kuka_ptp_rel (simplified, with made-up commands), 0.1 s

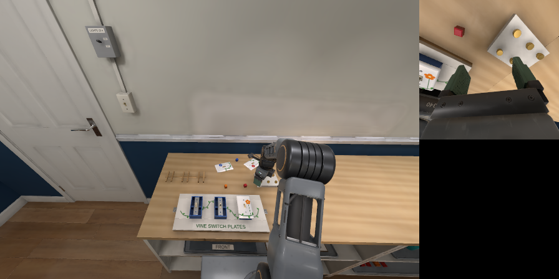R joints 14 35 99 -1 45 -60, 523 -120 89, 1 -1 -100, 72 -70 2, 84. Torso joints 488. Base. Camera 27 167 731, 80 0 -60, 1 -100 0

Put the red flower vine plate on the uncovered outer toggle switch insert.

PTP_REL {A1 -0.71, A2 3.98, A3 -6.08, A4 -0.16, A5 2.08, A6 -9.14}
